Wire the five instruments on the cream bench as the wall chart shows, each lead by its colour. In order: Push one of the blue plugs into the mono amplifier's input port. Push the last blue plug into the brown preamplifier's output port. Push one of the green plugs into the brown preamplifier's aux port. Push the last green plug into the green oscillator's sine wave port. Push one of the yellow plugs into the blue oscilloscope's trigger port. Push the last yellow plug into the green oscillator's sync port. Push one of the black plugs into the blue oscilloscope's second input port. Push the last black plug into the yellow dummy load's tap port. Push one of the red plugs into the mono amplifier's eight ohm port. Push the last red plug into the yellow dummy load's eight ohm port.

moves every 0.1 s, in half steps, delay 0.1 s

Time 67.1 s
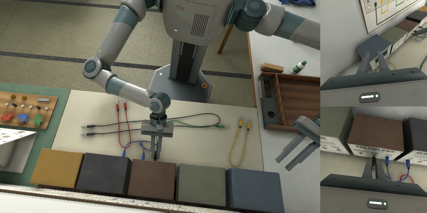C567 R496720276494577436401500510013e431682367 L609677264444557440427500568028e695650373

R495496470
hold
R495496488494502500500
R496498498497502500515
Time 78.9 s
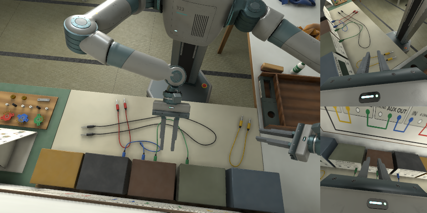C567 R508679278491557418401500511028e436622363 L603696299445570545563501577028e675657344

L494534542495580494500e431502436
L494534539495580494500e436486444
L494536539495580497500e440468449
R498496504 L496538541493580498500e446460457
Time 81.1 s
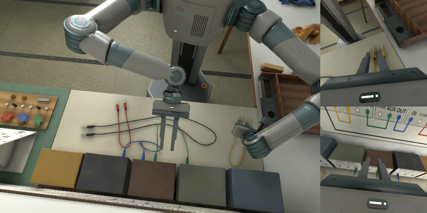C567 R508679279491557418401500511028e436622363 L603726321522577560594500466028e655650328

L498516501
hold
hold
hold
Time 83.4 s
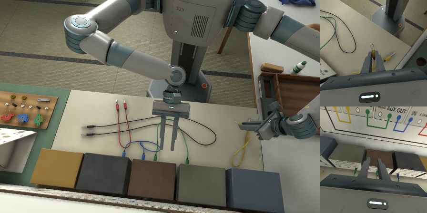C567 R508679279491557418401500511028e436622363 L596715312463590523569509572013e684645355

L479498473490422495500e519500525
L481500475493420495500e512500516
L479498473497420497500e501496504
L479498473500420500500
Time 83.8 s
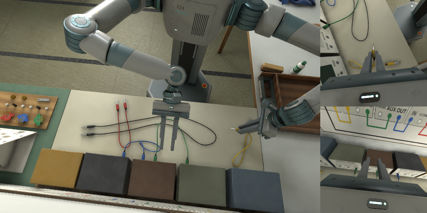C567 R508679279491557418401500511028e436622363 L593715307461592499526512596013e687645358

L479498473500422503500
L482500473501422507500
L482500473501422510500
L482502473499424514500
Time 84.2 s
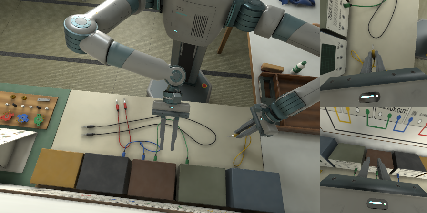C567 R507679279491557418401500511028e436622363 L589715301465591479472511595013e686645357

L481502472499426517500
L482502473496430520500
L484502472493432519500
L484504472490432519500e483506475
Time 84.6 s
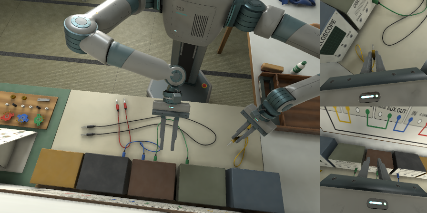C567 R507679279491557418401500511028e436622363 L586716296468588464436508577013e684647355

L484504469489432520500e471508464
L484506466487432519500e465512454
L484506463485432516500e450518440
L487508464486438512500e445516437
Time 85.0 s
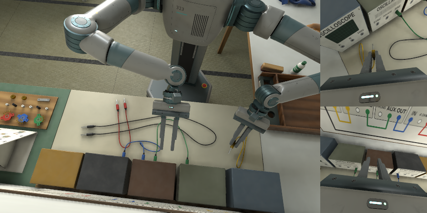C567 R507679279491557418401500511028e436622363 L584718290477581446410503543013e678649348

L490508467488448508500
L493506474493462504500
L496504483497476503500
L498500491498486501500
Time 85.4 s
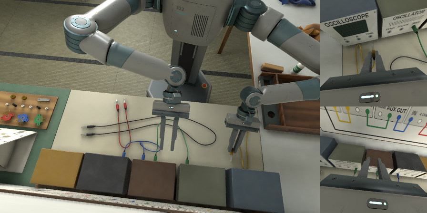C567 R507679278491557418401500511028e436622363 L582720284491577437401500515013e670651339

hold
L498498501
hold
hold
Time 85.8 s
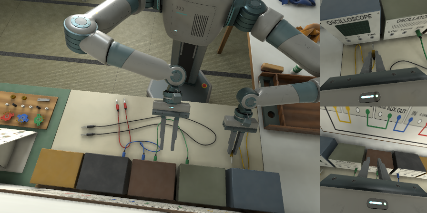C567 R507679279491557418401500511028e436622363 L582720283493577436401500510013e669651338

hold
hold
L501498502
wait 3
L495498485
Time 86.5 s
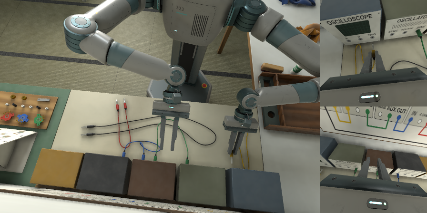C567 R507679279491557418401500511028e436622363 L582720282493577436401500510013e669651338

L492498467500502500500
L493498461
L494498466
L495498470
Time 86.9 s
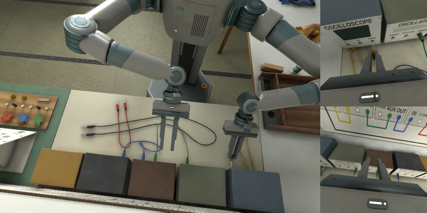C567 R507679279491557418401500511028e436622363 L581720276493577436401500511013e667651337

L495496470
L495496467497500500500e488494489
L495496467
L495496467494500500500
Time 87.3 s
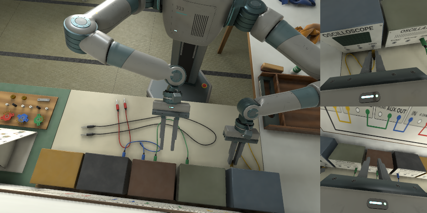C567 R507679279491557418401500511028e436622363 L581720271493577436401500511013e666651335

L495496464
L495496464493500501500
L495496464
L498496473
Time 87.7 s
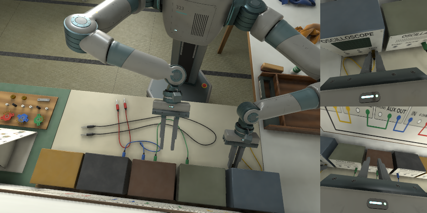C567 R508679279491556418401500511028e436622363 L580720267493576436401500511013e664651334

hold
L499496490497500500500
L501496502499500498515
L501498504
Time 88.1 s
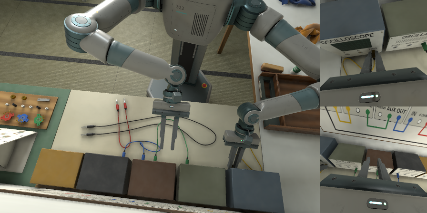C567 R507679278491557418401500511028e436622363 L580720266493577436401500511027e664651334

hold
R500494506500500500500
hold
L500494506500500500500
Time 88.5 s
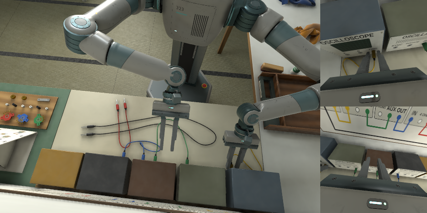C567 R507679279491557418401500511028e436622363 L580720267493576436401500511028e664651334

hold
L498498501
L498498501
hold
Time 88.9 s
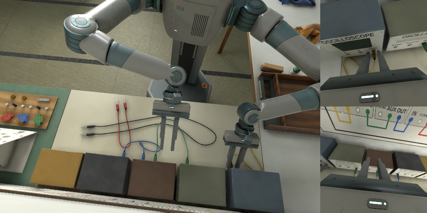C567 R508679278491557418401500511028e436622363 L580720267493577436401500511028e664651334

R494496505 L498494504500502500500
R472482511 L501484510500512500500
R446466518 L502470517503526500500
R413444531502500499500 L504456526504542499500
R392430538e411464575 L506448529509556498500e554468553
